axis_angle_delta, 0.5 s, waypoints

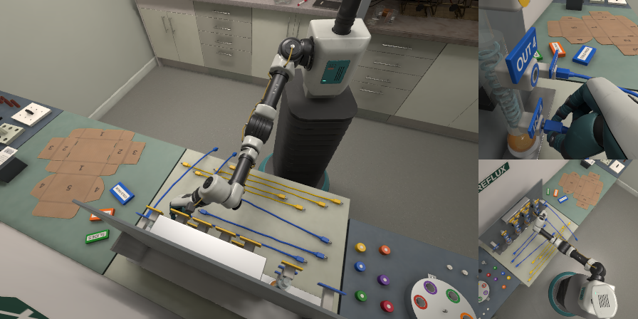R 624 -605 927, 49 -27 -83, -46 -89 2, 2, tips 13 34 123, 16 59 126, 7 45 63, -10 44 55, -22 42 51. Base. Camera 872 -351 1679, -57 -4 -82, -2 100 -4

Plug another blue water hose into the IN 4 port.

position: 0.0 0.0 0.0; rotation: -0.07 -0.74 0.66 0.8; gripper: 0.0; thumb: 0.1 1.0 -0.3; index: 0.2 -1.2 -0.4; middle: 0.0 0.0 0.0; ring: 0.0 0.0 0.0; little: 0.1 -0.1 0.0
base: 0.0 0.0 0.1
